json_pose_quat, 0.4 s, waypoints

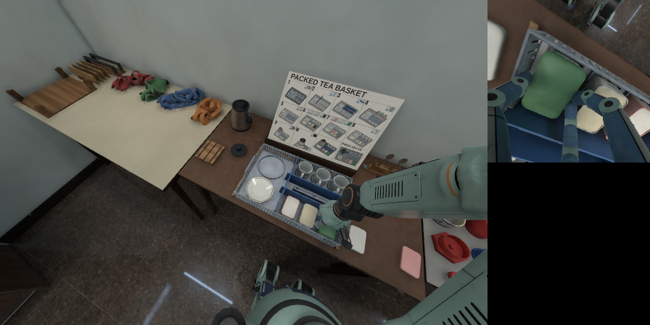R 304 46 50, 3 0 -100, -1 100 0, 40, tips 0 -62 148, 8 8 146, -8 8 147. Base. Head 28 58. Camera 34 243 698, 47 25 -85, 48 -88 0
{"arm": {"position": [0.304, 0.046, 0.050], "rotation": [0.013, -0.006, 1.000, 0.002], "gripper": 0.040, "thumb": [0.000, -0.062, 0.148], "index": [0.008, 0.008, 0.146], "middle": [-0.008, 0.008, 0.147]}, "base": [0.000, 0.000, 0.000], "head": [0.495, 1.007]}

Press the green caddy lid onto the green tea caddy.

{"arm": {"position": [0.304, 0.046, 0.052], "rotation": [0.011, -0.007, 1.000, 0.006], "gripper": 0.026, "thumb": [0.000, -0.046, 0.149], "index": [0.006, -0.001, 0.143], "middle": [-0.006, -0.001, 0.144]}}
